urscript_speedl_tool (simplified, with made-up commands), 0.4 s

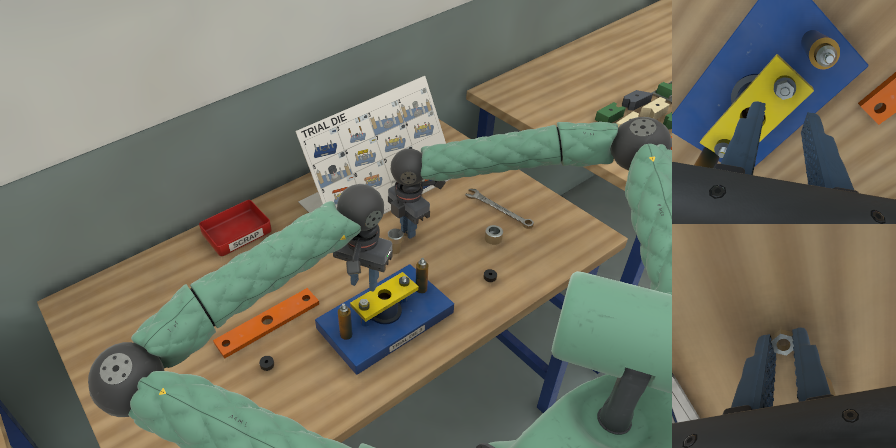R 114 1124 1176, 0 100 0, 57 0 -82, 16. L -6 976 874, -1 100 1, -90 -1 43, 32. Base. Camera 1147, -4 68 73, 100 7 0

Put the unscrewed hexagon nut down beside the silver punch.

right: speedl(in_tool([-0.001, -0.001, 0.019, 0.01, -0.02, 0.01]), a=5)
right: rq_move(181)
left: speedl(in_tool([0.001, 0.002, 0.001, 0.00, 0.00, 0.00]), a=5)
left: rq_move(182)
set_base([0.000, 0.000, 0.000])
